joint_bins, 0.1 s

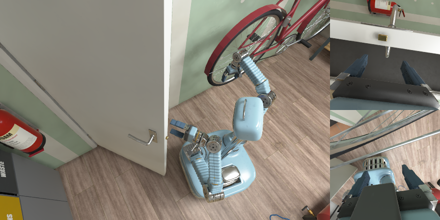R joints -22 10 2 68 -20 109 19, 424 -203 839, 0 0 -100, 0 -100 0, 94. L joints 4 -66 25 111 -59 69 -54, 109 357 1014, 69 72 -4, 6 0 100, 94. Torso joints 161. Camera -255 522 1891, 47 -16 -87, -31 -95 0

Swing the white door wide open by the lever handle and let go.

128 128 128 129 128 128 128 255 141 135 129 132 115 124 143 255 128
